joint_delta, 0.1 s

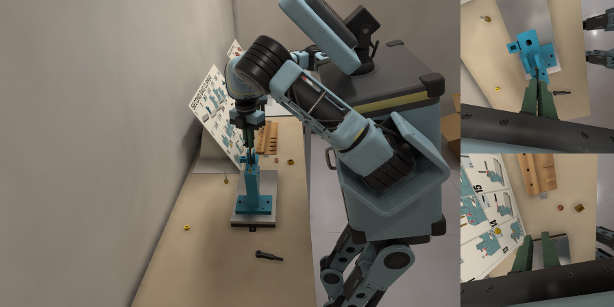R joints 96 80 -82 118 -90 92 -52, 367 -409 221, 0 0 -100, -100 0 0, 16. L joints 144 -6 -120 96 -44 60 137, 355 -73 289, 0 1 -100, -87 50 0, 5. Torso joints 500. Base. Camera 216 900 851, 18 -84 -52, -98 -14 -11

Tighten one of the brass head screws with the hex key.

L498498496505496493504496 B500500500
